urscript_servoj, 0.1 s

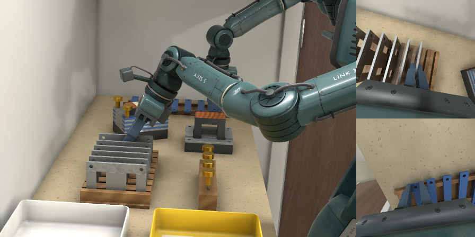R joints 62 98 -92 110 81 -61 -65, 286 -504 34, -1 -3 -100, 98 -18 0, 19. L joints 61 -8 -70 64 29 -79 56, 563 -115 81, 49 -9 -87, -17 -99 0, 5. Torso joints 426. Base. Camera 646 1118 553, -15 -94 -32, -99 14 5
servoj([1.0773, 1.7091, -1.6043, 1.9129, 1.4154, -1.0699, -1.1408]) # right
rq_move(210) # right
servoj([1.0636, -0.1400, -1.2230, 1.1198, 0.5105, -1.3871, 0.9772]) # left
rq_move(244) # left
set_torso([0.426])
set_base([0.000, 0.000, 0.0000])

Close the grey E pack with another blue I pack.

servoj([1.1007, 1.7264, -1.5622, 1.9639, 1.4145, -1.1374, -1.0665]) # right
rq_move(232) # right
servoj([1.0908, -0.1075, -1.2019, 1.1914, 0.5569, -1.4135, 0.9845]) # left
rq_move(255) # left
set_base([0.000, 0.000, 0.0003])
